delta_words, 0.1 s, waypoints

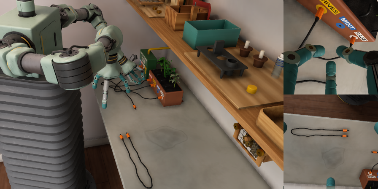R -88 614 911, 0 100 0, 12 0 99, 142, tips 0 -82 147, 71 41 147, -71 41 147. L 52 854 1433, 70 71 -9, 71 -70 -9, 23, tips 0 19 146, 17 -10 147, -17 -10 147. Base. Camera 1765, 4 56 83, 100 -7 0

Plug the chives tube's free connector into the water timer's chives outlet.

R near 1 tipaway 0 L left 16 up 1 near 20 cw 16 tipleft 1 close 1t500500500i500500500m500500500 B500500500
